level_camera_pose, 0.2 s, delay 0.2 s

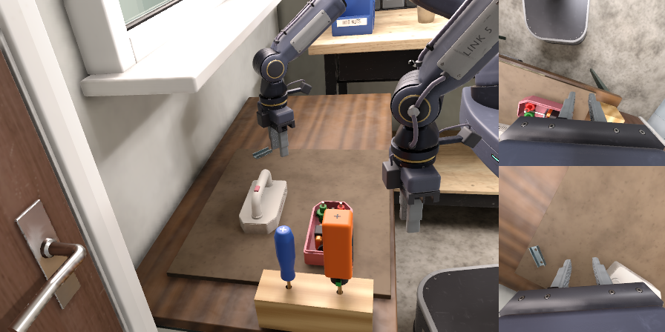R 5 541 989, 0 100 0, 42 0 -91, 40. L 210 490 588, 0 100 0, 0 0 -100, 25. Camera 625, -7 51 86, 99 14 0
R501635497500600500542500409040 L553623397500600500500500400025

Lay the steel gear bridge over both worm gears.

R492640518500600500555500417040
